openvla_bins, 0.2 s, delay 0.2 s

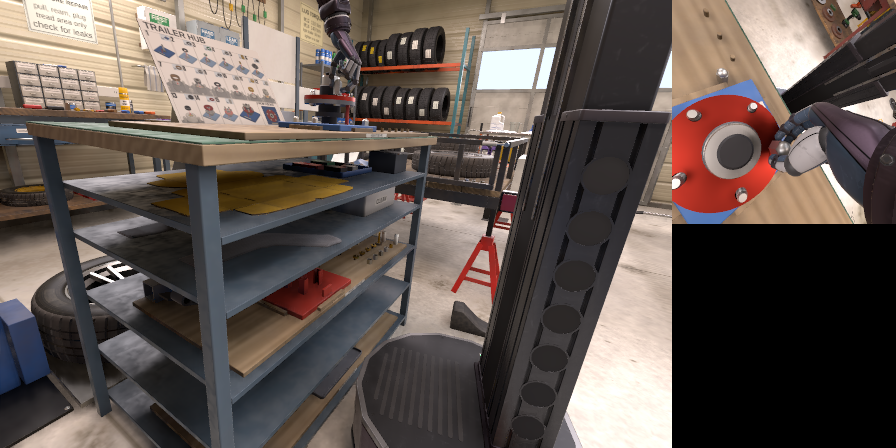R 6 -353 805, -41 84 35, 88 46 -7, 19, tips 13 24 104, 20 55 105, 5 55 105, -9 33 55, -18 33 50. Base. Camera 891, 5 -95 -30

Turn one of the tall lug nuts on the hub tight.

128 128 128 125 206 153 2 128 127 129 128 128 128 128 127 128 128 128 128 128 128 127 128 128 128
